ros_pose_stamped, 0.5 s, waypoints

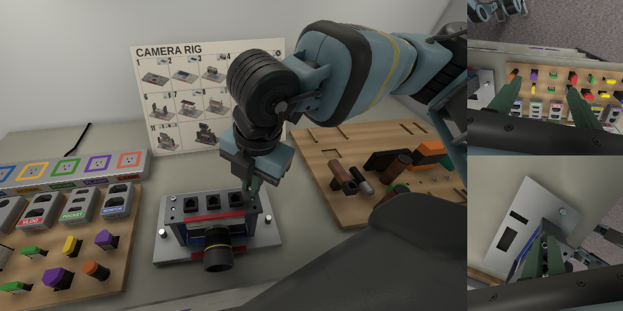R 383 -166 145, 0 -1 -100, -89 -46 0, 9. L 368 271 270, 0 0 -100, 42 91 0, 70. Base. Head -27 47. Camera 200 -36 469, 61 -31 -73, -45 -89 0
right_pose: {position: {x: 0.3827, y: -0.1662, z: 0.1451}, orientation: {x: 0.854, y: -0.520, z: 0.002, w: 0.002}}
right_gripper: {position: 0.0086}
left_pose: {position: {x: 0.3675, y: 0.2715, z: 0.2699}, orientation: {x: -0.217, y: -0.976, z: -0.001, w: 0.001}}
left_gripper: {position: 0.0697}
base: {forward: 0.0000, left: 0.0000, turn_left: 0.000}
head: {pan: -0.465, tilt: 0.812}

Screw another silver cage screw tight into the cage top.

right_pose: {position: {x: 0.3827, y: -0.1661, z: 0.1456}, orientation: {x: 0.999, y: -0.038, z: -0.001, w: 0.001}}
right_gripper: {position: 0.0236}
left_pose: {position: {x: 0.3675, y: 0.2715, z: 0.2698}, orientation: {x: -0.217, y: -0.976, z: -0.001, w: 0.001}}
